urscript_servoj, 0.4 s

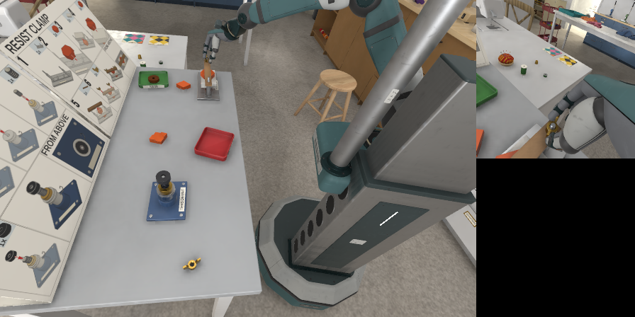R joints -61 37 82 17 37, 374 637 87, -22 35 -91, 84 54 0, 8, tips 4 29 123, 17 61 125, 6 44 68. Torso joints 480. Base. Camera -518 457 539, 66 -1 -75, 12 -99 11
servoj([-1.0669, 0.6471, 1.4362, 0.3012, 0.6443])
rq_move(233)
set_thumb([0.004, 0.029, 0.123])
set_index([0.017, 0.061, 0.125])
set_middle([0.006, 0.044, 0.068])
set_torso([0.480])
set_base([0.000, 0.000, 0.0000])

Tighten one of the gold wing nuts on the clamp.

servoj([-1.0580, 0.6389, 1.4645, 0.2594, 0.7026])
rq_move(236)
set_thumb([0.015, 0.031, 0.124])
set_index([0.016, 0.062, 0.125])
set_middle([0.006, 0.044, 0.072])
set_base([0.000, 0.000, -0.0004])
